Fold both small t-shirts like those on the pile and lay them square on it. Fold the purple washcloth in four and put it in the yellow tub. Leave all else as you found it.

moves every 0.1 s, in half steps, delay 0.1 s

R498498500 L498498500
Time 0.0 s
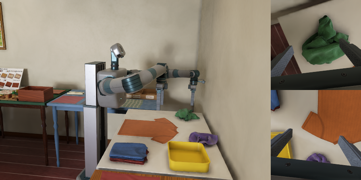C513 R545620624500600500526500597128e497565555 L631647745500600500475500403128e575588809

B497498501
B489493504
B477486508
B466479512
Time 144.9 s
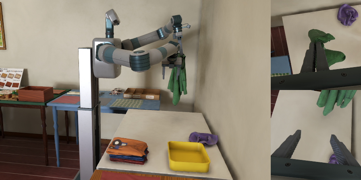C513 R565574647506581559599501489082e507534545 L591536699520598498488500401005e559493781

R549506510544502493500
R549506512543502495497
R546504515541500494500
R546504519541500494500
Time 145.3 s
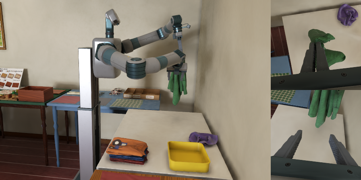C513 R573575648509563577599500488076e502543543 L591536699520598498488500401005e559493781

R541504523539500494500
R539506524537502496496
R532504527535502495500
R526502530533502495500
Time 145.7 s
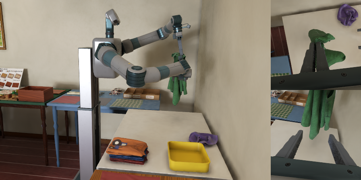C513 R581577651510543590599500489072e502554545 L591536699520598498488500401005e559493781

R519500531529500497500
R511500532527500496500
R506498523
R500500514508500499497
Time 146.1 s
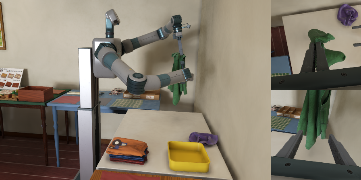C513 R585577656511526596599500489072e503564549 L591536699520598498488500401005e559493781

hold
R496498501500500500500
hold
hold
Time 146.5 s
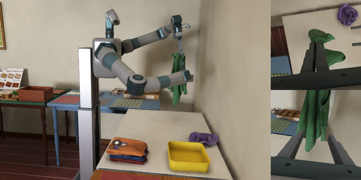C513 R585577657511524596599500488069e503567550 L591536699520598498488500401005e559493781

hold
hold
hold
R497498504
R497496506
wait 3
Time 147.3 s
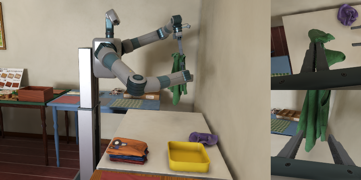C513 R585577657511524596599500488069e503567550 L591536699520598498488500401005e559493781

R506500515502500498496
R516502529506500499488
R525504548511500498500
R530504564514500498489
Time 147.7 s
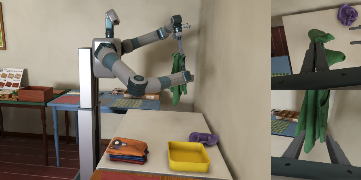C513 R586577660511522597599500489057e504568552 L591536699520598498488500401005e559493781

R530506578516500499500e543542558
R529506588516500499500
R524506591514502498500
R519506594511502498500
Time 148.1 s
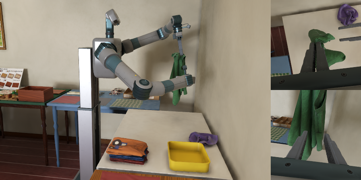C513 R592579673511513599599500489046e511575561 L591536699520598498489500401005e559493780

R514506589506502499500
R511504583
R509502568
R506502554500500500500
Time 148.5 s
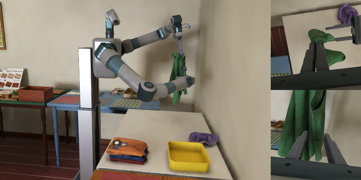C513 R595580688512509599599500488046e517580571 L591536699520598498488500401005e559493780

R503500533
hold
hold
hold
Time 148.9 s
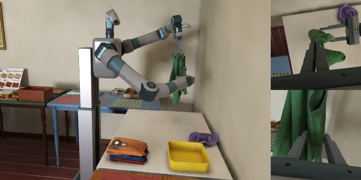C513 R596580694511509599599500489046e521581575 L591536699520598498488500401005e559493780

R496498499
hold
hold
hold
hold
R498498500500500500485
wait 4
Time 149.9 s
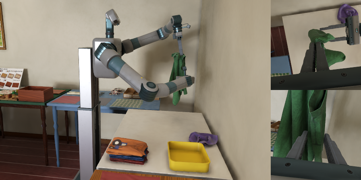C513 R596580693511509599599500488035e521581575 L591536699520598498488500401005e559493781

hold
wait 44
R498498502500500500490
R498498502500500500490
R498498502500500500490
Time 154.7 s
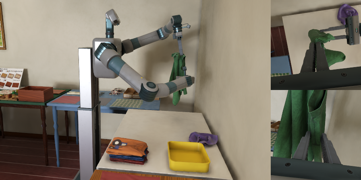C513 R596580693511509599599500488021e521581575 L591536699520598498488500401005e559493781

R496498501500500500492
hold
hold
hold
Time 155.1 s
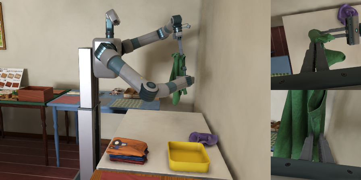C513 R596580693511509599599500489013e521581575 L591536699520598498488500401005e559493781

R498498500500500500503
R498498500500500500493
R498498502500500498492
R498498502
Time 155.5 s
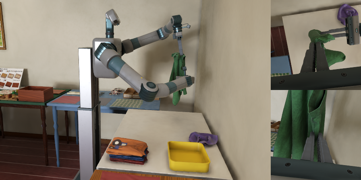C513 R596580693511509599599500489003e520581575 L591536699520598498488500401005e559493781

R498498502500500500495
hold
hold
hold
